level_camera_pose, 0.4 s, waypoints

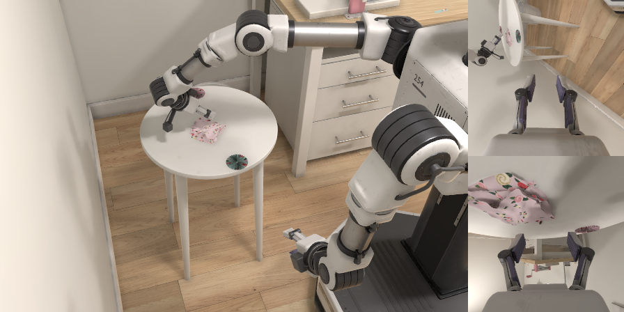R -102 994 1242, 44 73 53, -77 0 64, 76. L 138 926 668, -30 62 72, 32 78 -54, 40. Camera 1662, 0 70 72, 100 0 0
R474748560544573553423500564076 L534731417470562572532578446040

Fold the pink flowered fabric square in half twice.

R473744556516589543406500535068 L535731417470562572532578446041
